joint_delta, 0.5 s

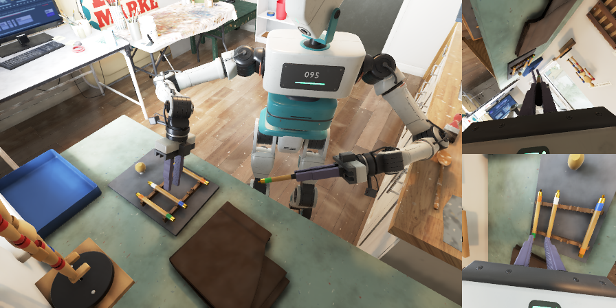R joints 59 68 -45 107 64 -94 144, 514 -419 951, 37 -14 -92, -83 38 -40, 29. L joints 45 42 -48 109 -71 38 101, 477 -24 1018, 20 -96 -18, 84 8 53, 14. Torso joints 326. Base. Camera 971 -147 1612, -68 -11 -73, -15 99 -1

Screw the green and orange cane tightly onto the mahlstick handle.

R455497485416462586452500 L507512492498526497687486
